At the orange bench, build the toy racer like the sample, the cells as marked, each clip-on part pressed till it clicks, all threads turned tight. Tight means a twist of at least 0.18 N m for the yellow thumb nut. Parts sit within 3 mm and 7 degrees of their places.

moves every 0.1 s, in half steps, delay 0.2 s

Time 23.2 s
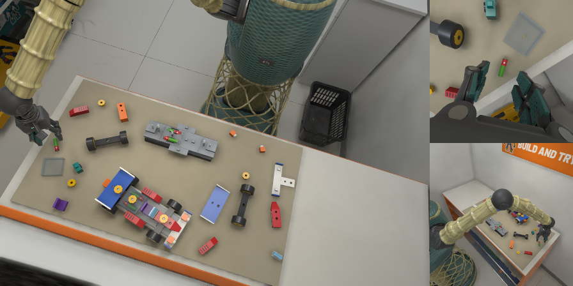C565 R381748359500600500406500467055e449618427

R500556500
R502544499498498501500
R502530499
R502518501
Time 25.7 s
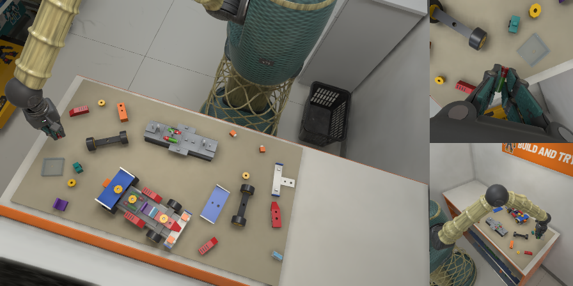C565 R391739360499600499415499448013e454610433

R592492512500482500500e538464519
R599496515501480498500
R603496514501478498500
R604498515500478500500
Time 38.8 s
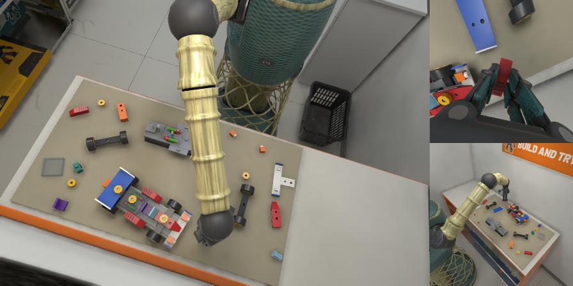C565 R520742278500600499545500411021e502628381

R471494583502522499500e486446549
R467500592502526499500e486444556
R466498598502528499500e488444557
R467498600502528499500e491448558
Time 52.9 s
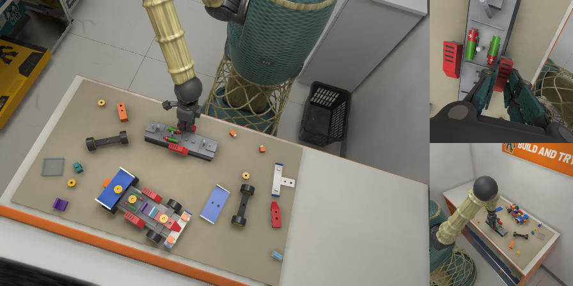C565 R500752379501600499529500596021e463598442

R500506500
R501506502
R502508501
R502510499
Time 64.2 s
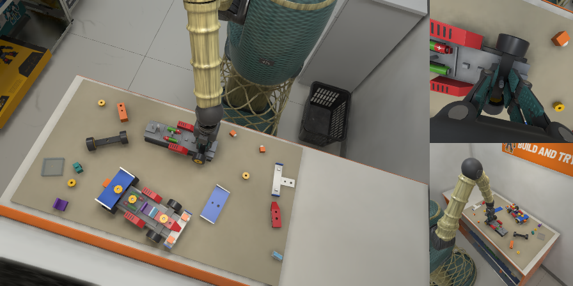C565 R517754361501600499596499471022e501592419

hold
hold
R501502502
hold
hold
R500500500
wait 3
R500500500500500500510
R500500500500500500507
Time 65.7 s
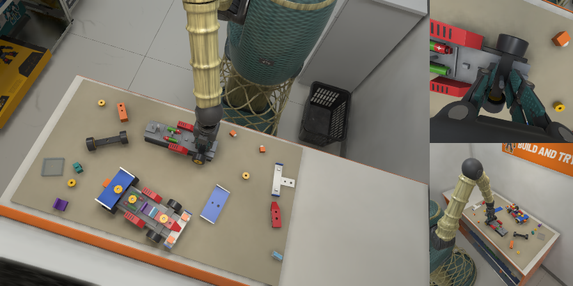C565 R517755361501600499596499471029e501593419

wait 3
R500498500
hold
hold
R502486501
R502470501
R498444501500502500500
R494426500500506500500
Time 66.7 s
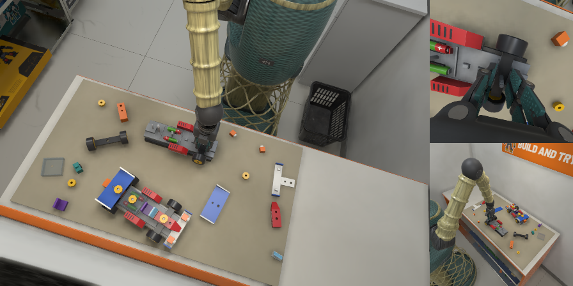C565 R517753361501600499596499471029e501592420

R481432497500508500500
R465452493500508500500
R442474487502510499500
R423490482502514499526e455510510
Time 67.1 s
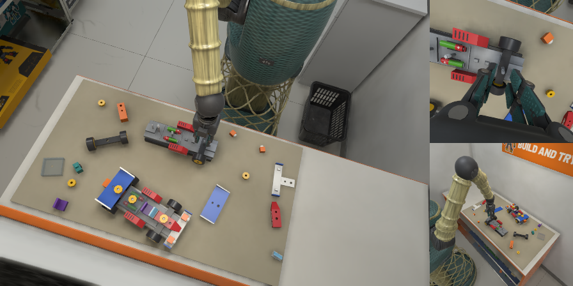C565 R516741361501600499595499468029e499586432

R410498481500514500500e452514505
R404500481501514502500e455516502
R403500479501516502500
R403500479501516502500
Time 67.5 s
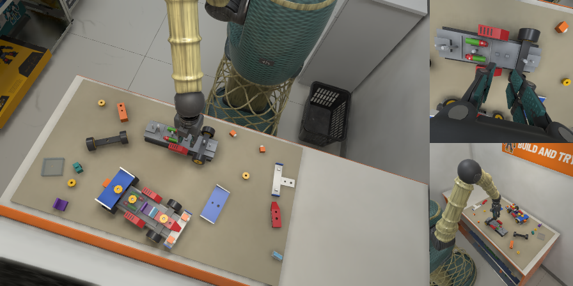C565 R502736358501600499592498460032e489587436

R403500479501516502500
R401500479501516502500
R403500479499514502500e458522499
R403500479499514502500
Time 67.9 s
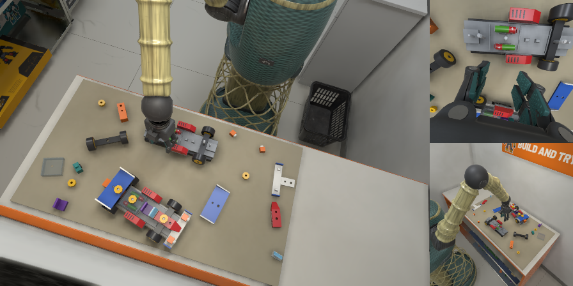C565 R480736353501600500586499450055e479592436

R404500481501516502500
R403500479501516502500
R405502478499516502500
R405506480501516502500e460532490
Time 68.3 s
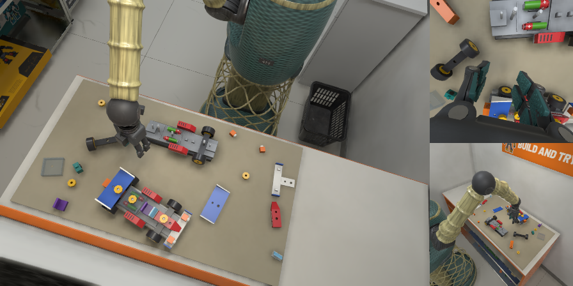C565 R455736348501600500579499439055e470597435

R405508478500514500500e458536489
R403516479500516500500e460538482
R405522480499516502500e463540479
R408526481499514502500e465546476
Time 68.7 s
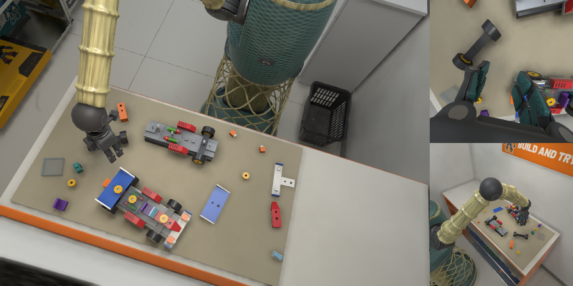C565 R434737343501600500571499430055e461604433

R414530482501514502500e466548474
R421534482501514502500
R441528487499510502500
R465518493499506502500
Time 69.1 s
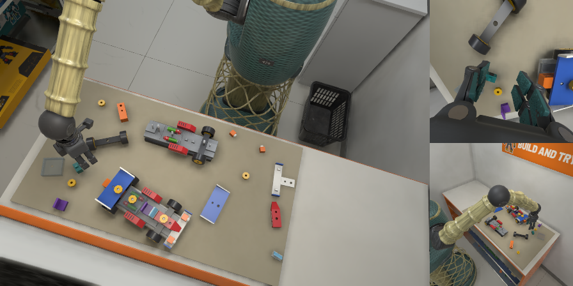C565 R416742339501600500564499423055e452615428

R487504497
R499498498
hold
hold
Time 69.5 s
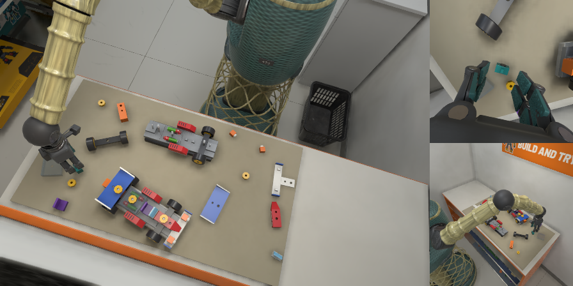C565 R404748337500600500558500419055e448621424

R502512499500500500495
R502526499
R501542498
R501552498
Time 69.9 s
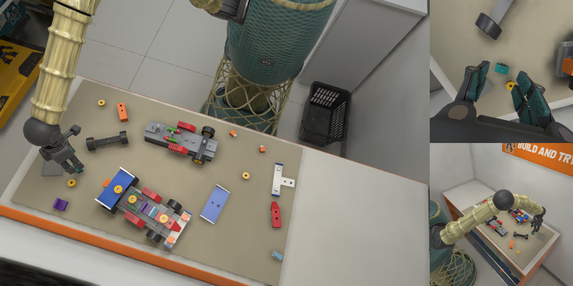C565 R404748337500600500558500419054e448621424

R502550499
R502542501
R502528501
R501516502
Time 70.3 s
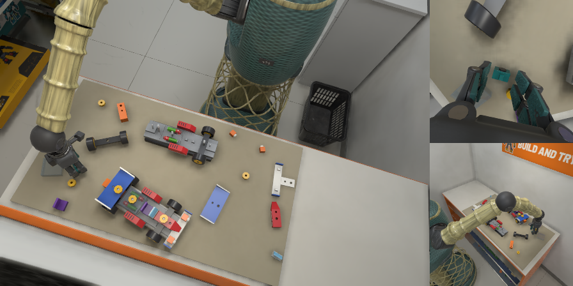C565 R404759336500600500558500419050e447626420

R500506500
hold
hold
R502498501500500500460
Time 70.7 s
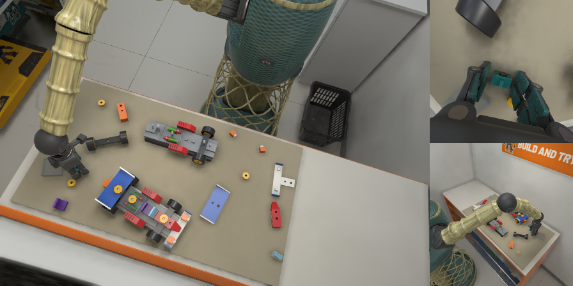C565 R404764336500600500558500419050e446628418

R502498501500500500460
R500498500500500500460
R500498500500500500462
R502500499
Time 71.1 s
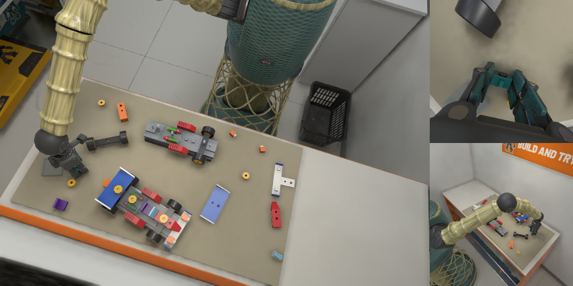C565 R404763336500600500558500419033e446628418

hold
hold
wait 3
R500482500500498500500
R502464499500494500500e499484519
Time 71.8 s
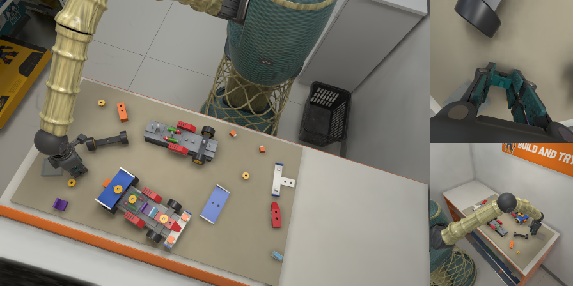C565 R404764336500600500558500419033e446628418

R507444502500480500500e498474532
R514432505500468500500e498468540
R524432506500464500500e501466543
R538440508500462500500
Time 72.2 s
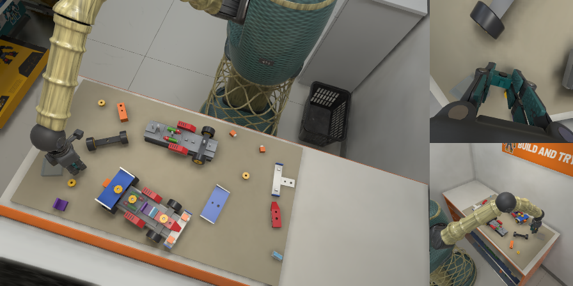C565 R404757336500600500564500423033e446625422

R551454513500460500500
R565466518500458500500
R578482520502456499500
R591492523502452499500
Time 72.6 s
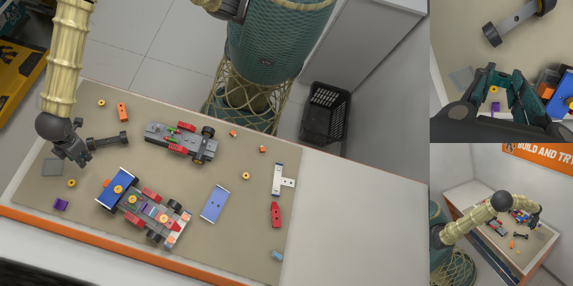C565 R414743339500600499586500449033e447617431

R598496525500448500500e503478532
R600498527499444498500
R603498528501442498500
R605500528501442498500
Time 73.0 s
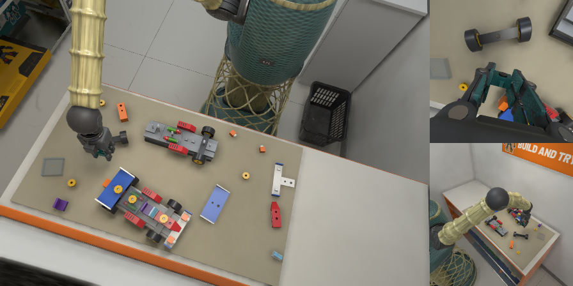C565 R434741344499600499599501485033e450611438

R606498525499442498500
R605498528500444500500e502492516
R603498528502444499500
R602502526501444498500
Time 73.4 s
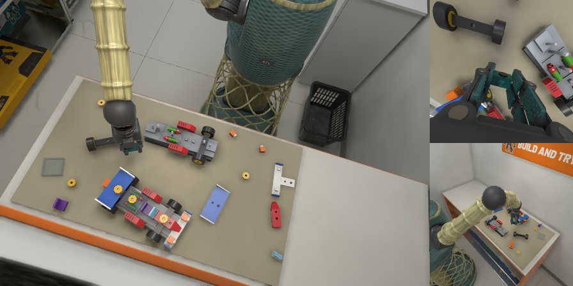C565 R457741351500600499596501529033e451607443

R602502526499444498500
R603502528499444498500
R603508528501444498500e503504487
R600518525501444498500e504508476
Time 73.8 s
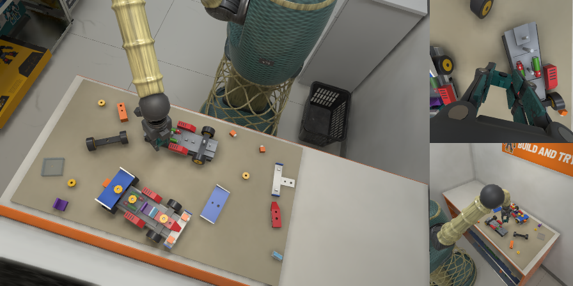C565 R480741357500600499574501567033e453604444

R591526523499448498500e508510467
R578528520499454498500e509510464
R558522515499468498500e509510471
R536516509500482500500e505508480
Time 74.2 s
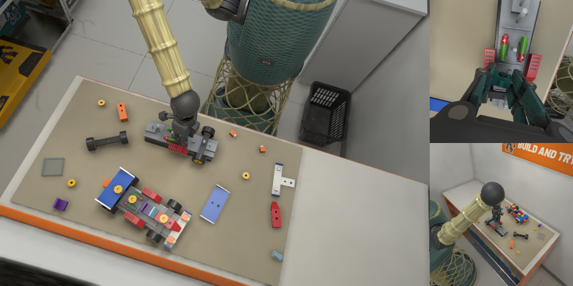C565 R501746363500600499541500591033e456605439

R516508504500492500500e501506489
Re499502496
hold
hold
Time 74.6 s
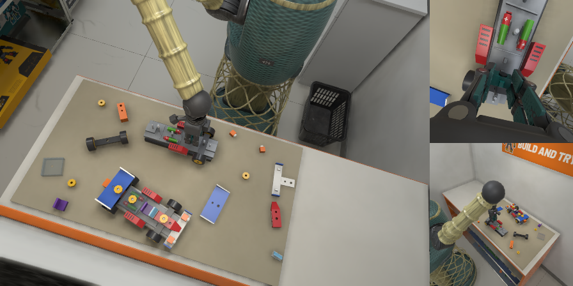C565 R507749364500600499529501596033e458606434

R500502500
R500506500
R500508500502500501500
R500510500
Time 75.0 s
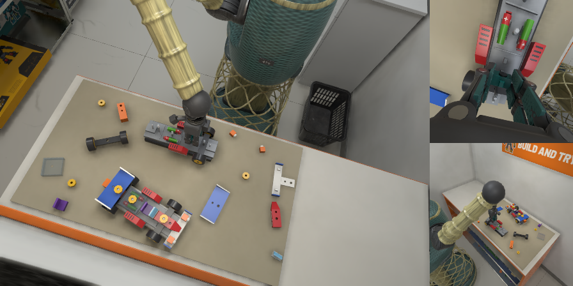C565 R507749364501600499529500596033e458606434

R502510499501500502500
R502508499
R502508499
R500510500
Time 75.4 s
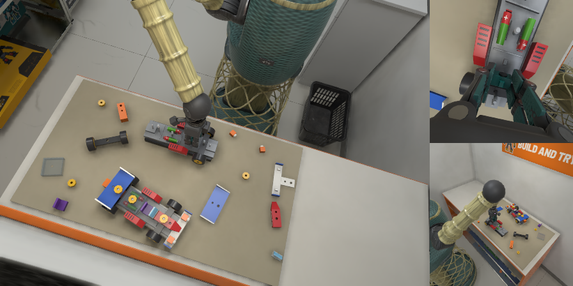C565 R507751364500600501529500596033e459606431

R500510500
R500508500
R500508500
R500508500
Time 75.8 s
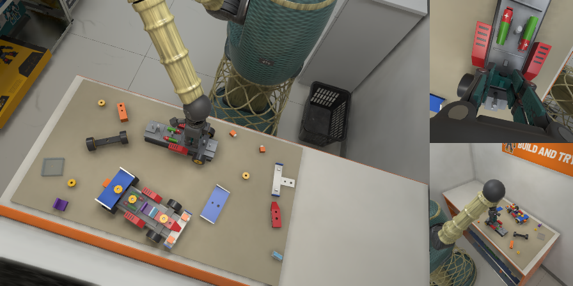C565 R507753364500600500529500596033e460607430

R500508500
R502506499
R502506499
R502508499
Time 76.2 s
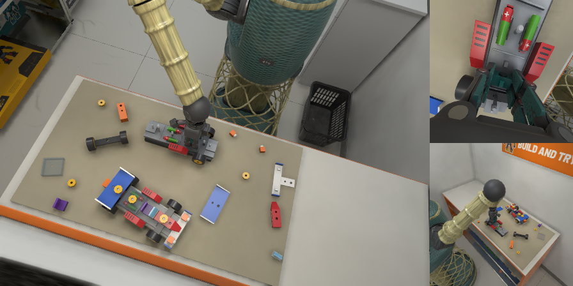C565 R507755364500600500529500596033e460607428

R500510500
hold
hold
R500506500
R502502499500500500510
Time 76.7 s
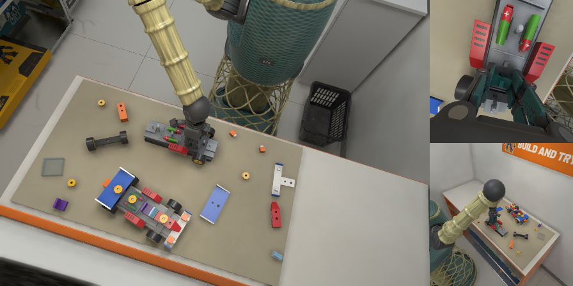C565 R507755364500600500529500596033e460607428

R502502499500500500508
R500502500
hold
hold
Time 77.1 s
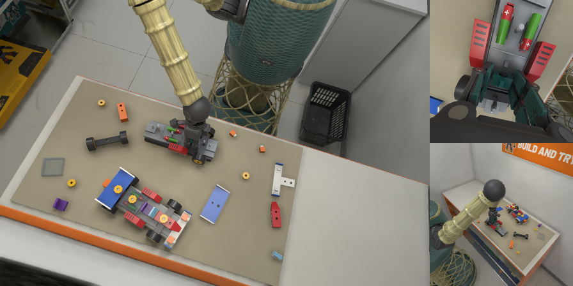C565 R507756364500600500529500596041e460607428

hold
R500482500
R502464499500498500500
R506444500500490500500
R510434497500480500500e479494543
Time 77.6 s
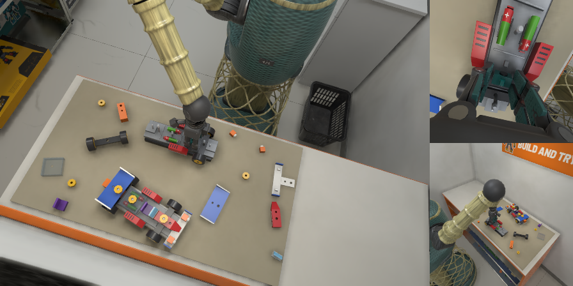C565 R507753364500600500529500596041e460607429

R525444493500472500500e486500525
R544464488500468500500e501502496
R567482480502462501500e516506467
R584494475502456499514e527510445
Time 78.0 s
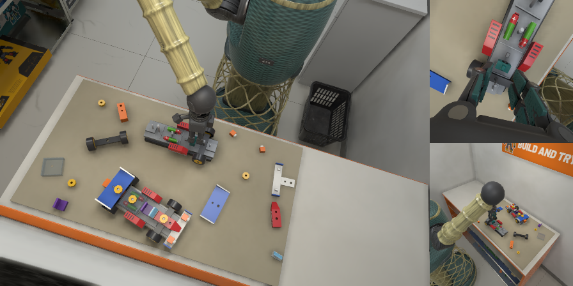C565 R511741364500600500513500599041e457605437

R597500474500450500500e532514435
R600500473500448500500
R605502474499446498500
R604502472499446498500
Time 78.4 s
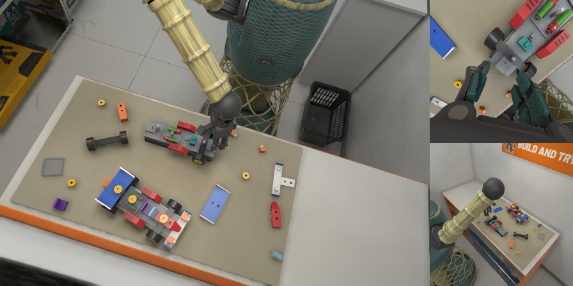C565 R527739359499600500483500598053e462606426

R602500472499446498500e542526433
R605500474499446498500e542530433
R602502472499448498500e548530433
R604506472499446498500e552532432
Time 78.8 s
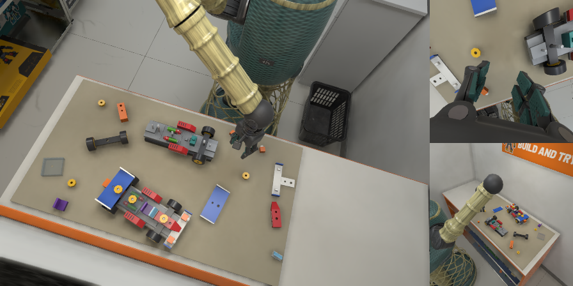C565 R553739352499600500440499580055e473611411

R602514472499446498500e554538432
R598522473499448498500e556542433
R591528475500450500500e556544437
R577528477500456500500
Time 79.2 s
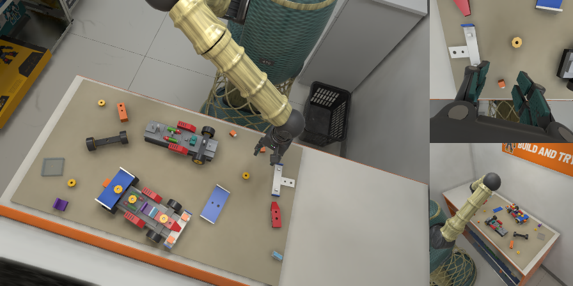C565 R576741346499600500413499549055e485618396

R558524484499470498500
R535516491499482498500
R514508496
hold
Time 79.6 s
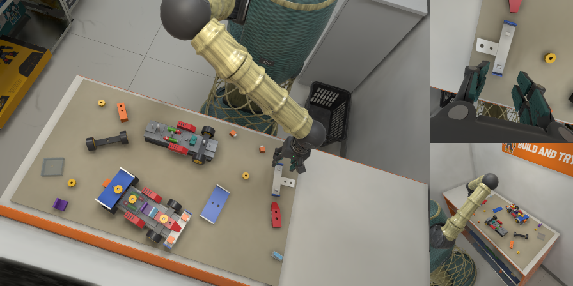C565 R591747342499600501403499522055e496626384

hold
R500500500
R500502500500500500491
R501514502
R501530504
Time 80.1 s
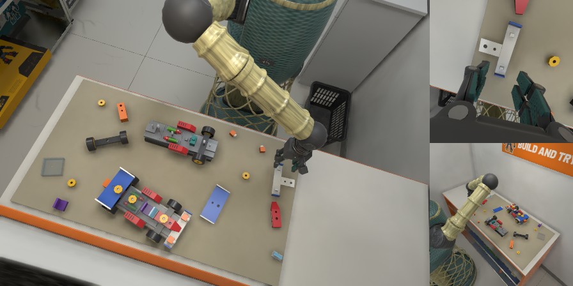C565 R592747342500600500402500521055e498627383

R501548504498500499500
R501558504e511524480
R499556502e511528478
R499548502e512524482
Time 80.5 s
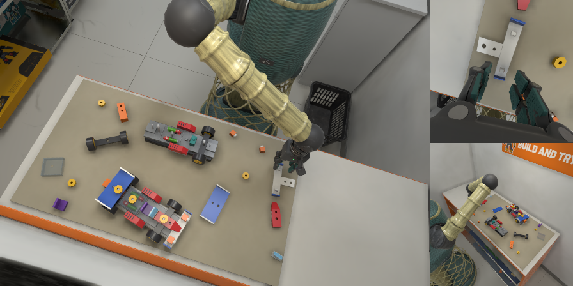C565 R592754342500600500402500520046e500629381

R501532502
R501520502
R502510499
hold
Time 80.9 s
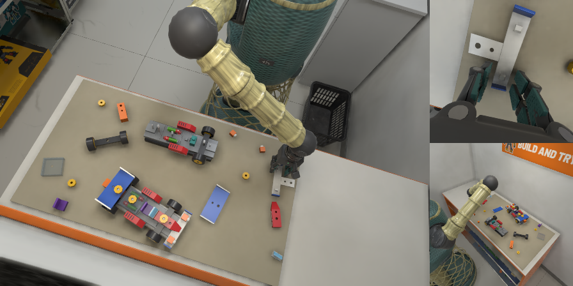C565 R592764343500600500402500521046e502634377

hold
R500498500500500500460
R500498500500500500460
R500500500500500500460
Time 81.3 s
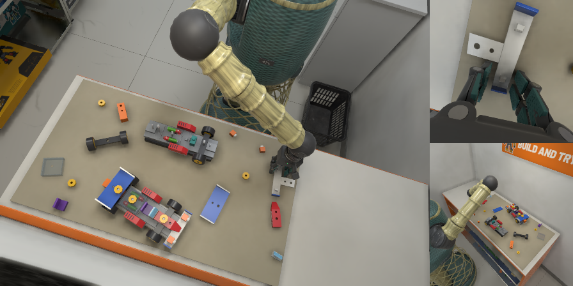C565 R592766342500600499402500521046e502635377

R501500502500500500470
hold
R500500500
hold
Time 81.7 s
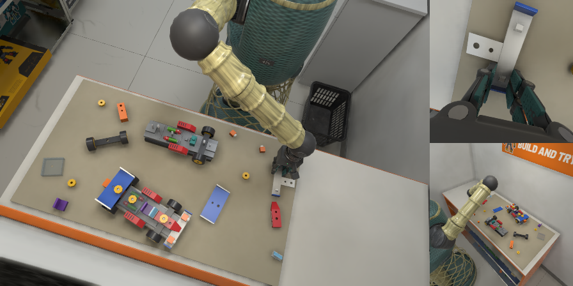C565 R592766343500600500402500521029e502635377

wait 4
R500484500500502500500
R500468500500510500500
R498456501500530500500
R496450501500550500500
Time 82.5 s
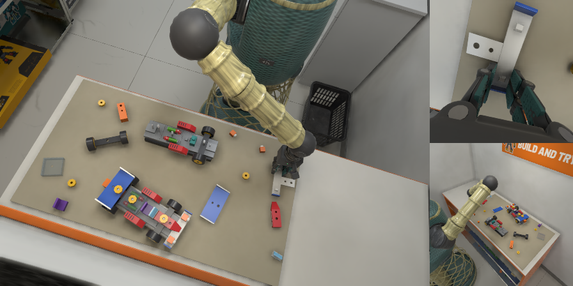C565 R592764342500600500402500521029e502634377

R490446501500562500500e503450534
R484446502502568499500e500450537
R476450502502566499500e498450540
R471456502500562500500e499452542
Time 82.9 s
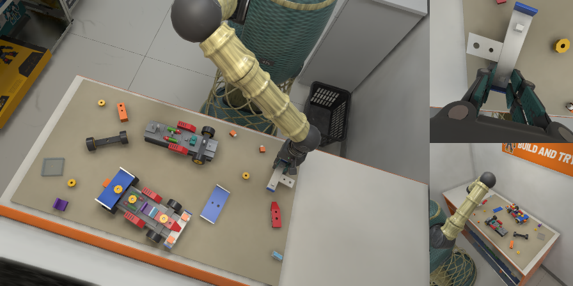C565 R591755342500600499412501547029e502625383

R466464503500562500500
R459470503502562499500
R449478503502564499500
R445484504501568502500
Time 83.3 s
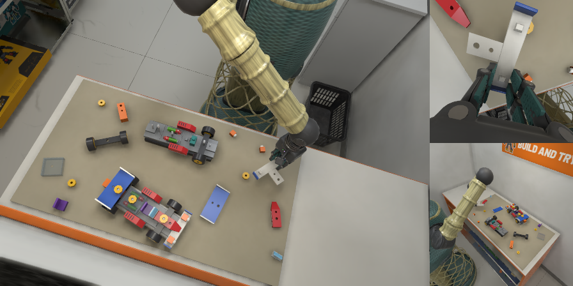C565 R584744343501600500450501587029e502614393

R443490505501570502500
R443494505500570500500e502468537
R441498504500570500500e501470535
R439498504500570500500
